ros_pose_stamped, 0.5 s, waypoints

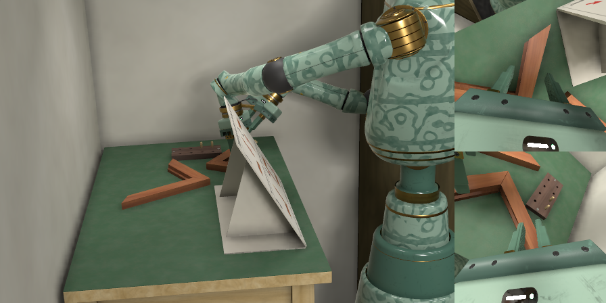R 548 -93 81, 60 39 -70, 79 -41 45, 22. L 502 79 58, -21 5 -98, 20 98 0, 63. Base. Camera -102 1975 765, 31 -89 -33, -95 -31 -5
right_pose: {position: {x: 0.5484, y: -0.0929, z: 0.0806}, orientation: {x: 0.745, y: 0.543, z: 0.387, w: 0.019}}
right_gripper: {position: 0.0224}
left_pose: {position: {x: 0.5024, y: 0.0790, z: 0.0581}, orientation: {x: -0.101, y: -0.989, z: -0.012, w: 0.110}}
left_gripper: {position: 0.0634}
base: {forward: 0.0000, left: 0.0000, turn_left: 0.000}

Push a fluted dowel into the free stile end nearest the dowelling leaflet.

right_pose: {position: {x: 0.6269, y: -0.0811, z: 0.0672}, orientation: {x: 0.873, y: 0.308, z: 0.362, w: -0.111}}
left_pose: {position: {x: 0.5024, y: 0.0791, z: 0.0579}, orientation: {x: -0.101, y: -0.989, z: -0.012, w: 0.110}}
base: {forward: -0.0001, left: -0.0002, turn_left: 0.001}
